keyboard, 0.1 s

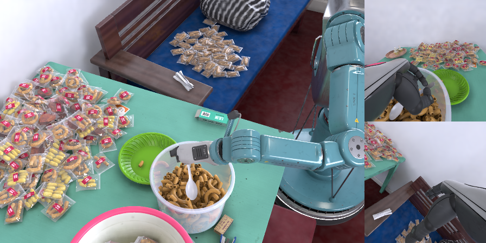R 96 804 1306, 0 100 0, -93 0 38, 96, tips 15 -12 123, 21 106 124, 4 106 125. L 15 934 698, -17 84 51, 97 6 22, 0, tips 17 -35 107, 19 -54 108, 7 -45 63. Camera 1085, 0 75 66, 100 -1 0

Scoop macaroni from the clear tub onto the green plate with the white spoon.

L> r1
